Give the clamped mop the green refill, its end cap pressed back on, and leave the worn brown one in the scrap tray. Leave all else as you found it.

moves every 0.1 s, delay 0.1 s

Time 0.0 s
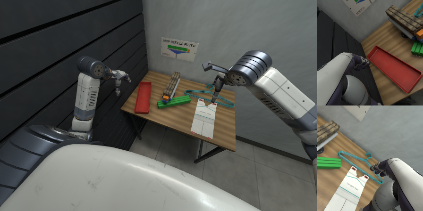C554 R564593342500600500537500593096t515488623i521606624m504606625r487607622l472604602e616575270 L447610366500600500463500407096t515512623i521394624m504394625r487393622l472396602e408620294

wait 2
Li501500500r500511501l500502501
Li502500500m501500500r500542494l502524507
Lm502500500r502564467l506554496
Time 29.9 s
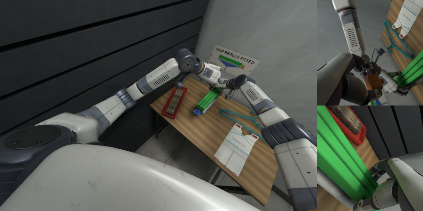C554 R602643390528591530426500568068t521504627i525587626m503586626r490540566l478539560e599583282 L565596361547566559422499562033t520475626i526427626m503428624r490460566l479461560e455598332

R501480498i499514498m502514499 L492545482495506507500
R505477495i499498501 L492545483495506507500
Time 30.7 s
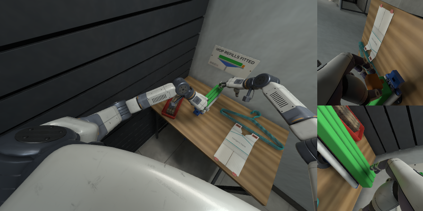C554 R616631376528591530427500568096t515488623i524606624m506607625r490540566l478539560e615579269 L560635348542580544432495573033t520475626i526427626m503428624r490460566l478461560e450609324

R519499481 L504520504
R509500491 L502510504
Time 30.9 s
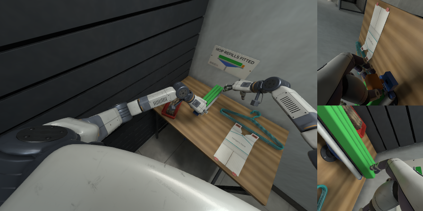C554 R622630371528591530427500568096t515488623i524606624m506607625r490540566l478539560e619579262 L561641349542580544432495573033t520475626i526427626m503428624r490460566l479461560e450611322

hold
R500500500 L500500500
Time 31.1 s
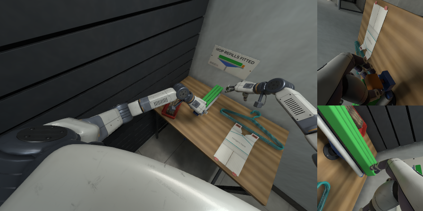C554 R623630369528591530426500568096t515488623i524606624m506607625r490540566l478539560e621579260 L562643349542580544432495573033t520475626i526427626m503428624r490460566l478461560e451612321

hold
hold
hold
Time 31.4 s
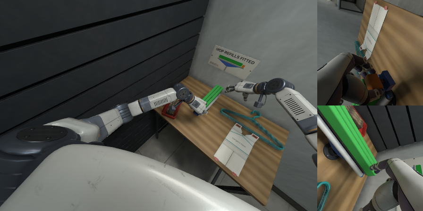C554 R623630369528591530426500568096t515488623i524606624m506607625r490540566l478539560e621579260 L562643349542580544432495573033t520475626i526427626m503428624r490460566l478461560e451612321

L501500501499499501500
L501500501500499502500
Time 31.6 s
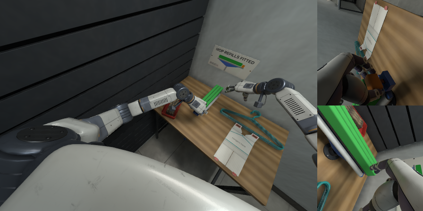C554 R623630369528591530426500568096t515488623i524606624m506607625r490540566l478539560e621579260 L562643349542580544432495573033t520475626i526427626m503428624r490460566l478461560e451612321

L501502501
L501504500
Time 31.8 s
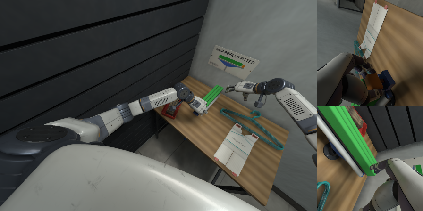C554 R623630369528591530427500568096t515488623i524606624m506607625r490540566l478539560e621579260 L562643349540580544432494573033t520475626i526427626m503428624r490460566l478461560e452611321

L500507500
L500510500
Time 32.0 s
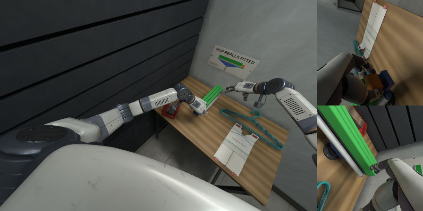C554 R623630369528591530427500568096t515488623i524606624m506607625r490540566l478539560e621579260 L562644350540580544432494573033t520475626i526427626m503428624r490460566l478461560e452611321

L500512500499498499500
L500513500498497498500
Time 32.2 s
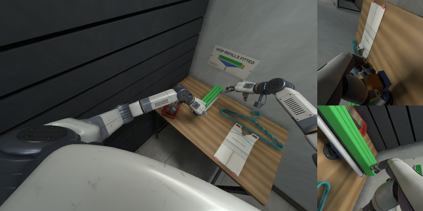C554 R623630369528591530427500568096t515488623i524606624m506607625r490540566l478539560e621579260 L562646349540580544431494573033t520476626i526427626m503428624r490460566l479461560e452612321

L500514500498496499500
R501501501 L500518501498496500500
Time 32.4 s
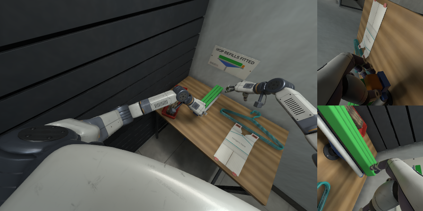C554 R624630369528591530426500568096t515488623i524606624m506607625r490540566l478539560e622579260 L562647350541580544429497571033t518476626i525428626m503428624r490460566l479461560e452613320

L500520501498497500500
L500520502498498500500
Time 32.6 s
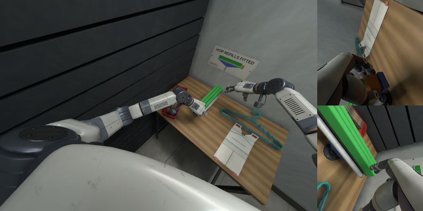C554 R624630369528591530427500568096t515488623i524606624m506607625r490540566l478539560e622579261 L563648350541579545427498569033t515477626i525429625m502428624r490460566l478461560e452614320

hold
L501518502
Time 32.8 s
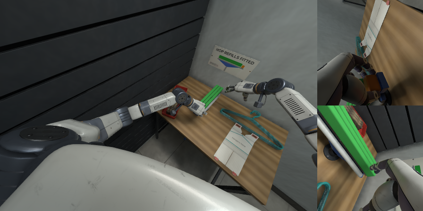C554 R624630369528591530427500568096t515488623i524606624m506607625r490540566l478539560e622579261 L563648350541579546426500568033t514477626i525429625m502428624r490460566l478461560e452615319

L501510502500504505500
L501501502502508506500
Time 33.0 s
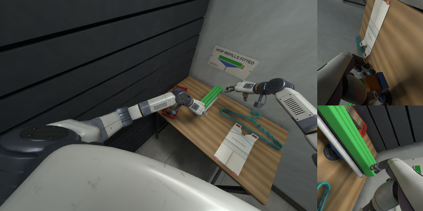C554 R624630369528591530427500568096t515488623i524606624m506607625r490540566l478539560e622579261 L563648350541579546427499568033t514477626i526429625m502428624r490460566l479461560e452615319

L501498502501506505500
L500497501
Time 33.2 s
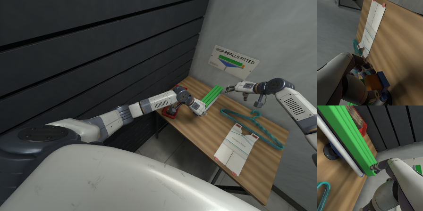C554 R623630369528591530426500568096t515488623i524606624m506607625r490540566l478539560e621579260 L562647349540580545431494572033t518476626i526428625m502428624r490460566l478461560e452613320

L500497501
hold
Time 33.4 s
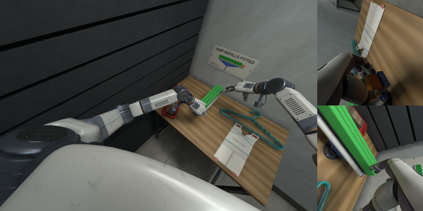C554 R623630369528591530426500568096t515488623i524606624m506607625r490540566l478539560e621579260 L562647349539581544432494573033t519476626i526427626m503428624r490460566l478461560e452612320

L500497500
hold
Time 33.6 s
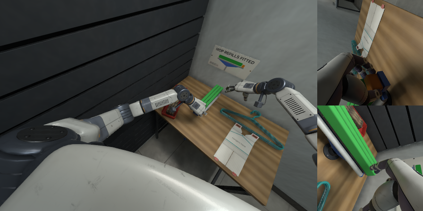C554 R623630369528591530426500568096t515488623i524606624m506607625r490540566l478539560e621579260 L562647349539581544432494573033t519476626i526427626m503428624r490460566l478461560e452612321

Lt502462486i497517496m501515495
L500499500t500487497i499506499m500505498
L500500500t500501500i500499500m500499500
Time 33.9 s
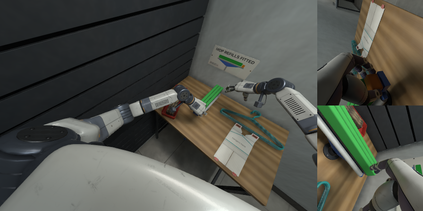C554 R623630369528591530426500568096t515488623i524606624m506607625r490540566l478539560e621579259 L562647349539581544432494573033t520476626i526427626m503428624r490460566l478461560e452612320

Lt500503500i500497500m499497500
L500499500t500505500i500495500m499496500
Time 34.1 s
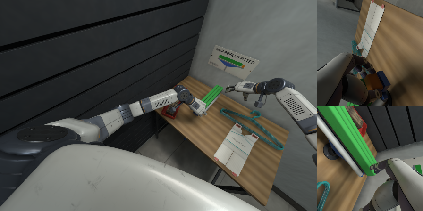C554 R623630369528591530427500568096t515488623i524606624m506607625r490540566l478539560e621579260 L562647350540581544432494573036t520477626i526426626m503427624r490460566l479461560e453612321

Lt498519498i499484499m501482501
L499498500t496528497i499475499m501465500
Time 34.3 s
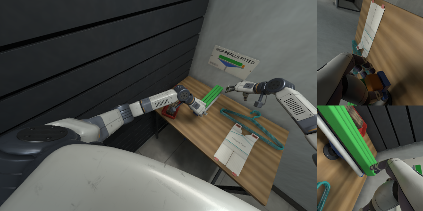C554 R623630369528591530427500568096t515488623i524606624m506607625r490540566l478539560e621579260 L562647349540581544432494573040t520479626i526424626m503425624r490460566l478461560e453612321

L497493498t497531497i498474499m502459498
L495486495t497520498m503480499
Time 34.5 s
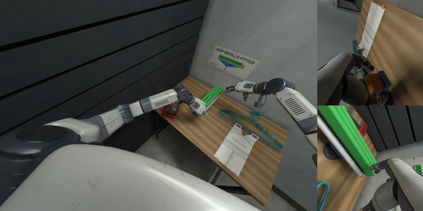C554 R623630369528591530427500568096t515488623i524606624m506607625r490540566l478539560e621579260 L562646349540580544432494573068t518493625i526411626m503410625r490460566l478461560e452612321

L494478495500499499500t499508499m502498500
L494471498501498497500t499501500m502507502
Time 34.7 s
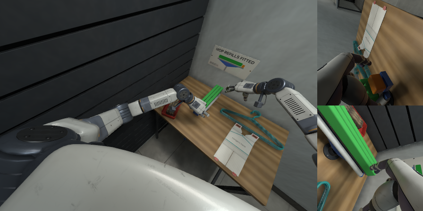C554 R623630369528591530426500568096t515488623i524606624m506607625r490540566l478539560e621579260 L561643348540581544432494573096t516512623i525396624m505386623r490460566l478461560e451611321

L499466505502497495500
L504462513503495493500
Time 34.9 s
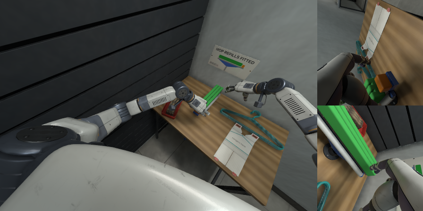C554 R623630369528591530426500568096t515488623i524606624m506607625r490540566l478539560e621579260 L560637348541579545431495572096t515513623i524394624m506391625r490460566l479461560e449611322

L506462517503494492500
L506464518503493492500e504496503
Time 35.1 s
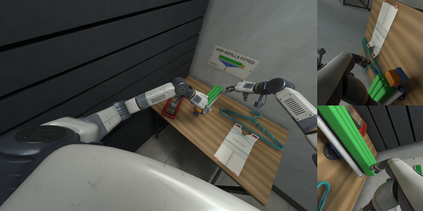C554 R623630369528591530426500568096t515488623i524606624m506607625r490540566l478539560e621579260 L561628351543576548428497569096t515513623i524394624m507393625r490460566l478461560e449609324

L505472514502495493500
L504481509502497495500
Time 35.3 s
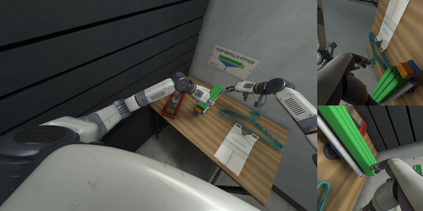C554 R623630369528591530426500568096t515488623i524606624m506607625r490540566l478539560e621579260 L562620355545572552424500565096t515513623i524394624m507393625r490460566l478461560e449608325

L502490505
hold
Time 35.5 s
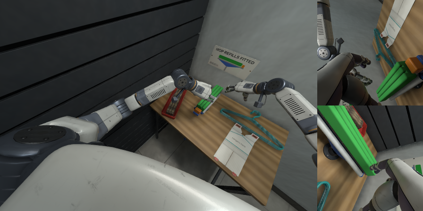C554 R623630369528591530427500568096t515488623i524606624m506607625r490540566l478539560e621579260 L563616357547570554423502564096t515513623i524394624m507393625r490460566l478461560e450608325

hold
hold
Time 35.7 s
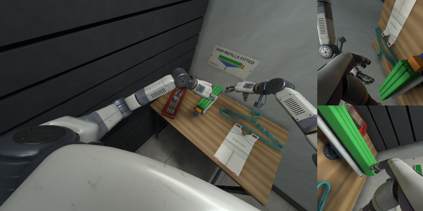C554 R623630369528591530427500568096t515488623i524606624m506607625r490540566l478539560e621579260 L563615357547570555423502563096t515513623i524394624m507393625r490460566l478461560e450607325

hold
hold
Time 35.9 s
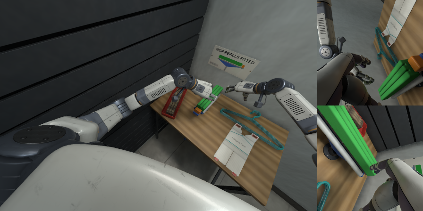C554 R623630369528591530427500568096t515488623i524606624m506607625r490540566l478539560e621579260 L563615357547570555423502563096t515513623i524394624m507393625r490460566l478461560e450607325

hold
hold
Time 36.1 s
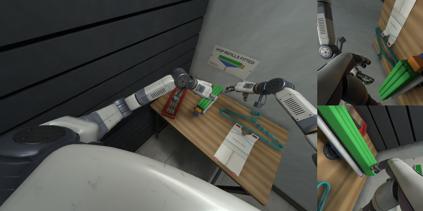C554 R623630369528591530427500568096t515488623i524606624m506607625r490540566l478539560e621579260 L563615357547570555423502563096t515513623i524394624m507393625r490460566l478461560e450607325

hold
hold
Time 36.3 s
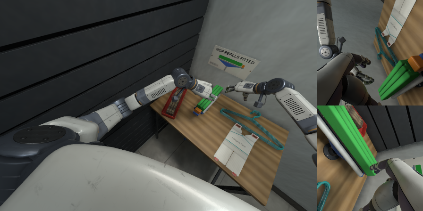C554 R623630369528591530426500568096t515488623i524606624m506607625r490540566l478539560e621579260 L563615357547570555423502563096t515513623i524394624m507393625r490460566l478461560e450607325

hold
hold
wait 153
done
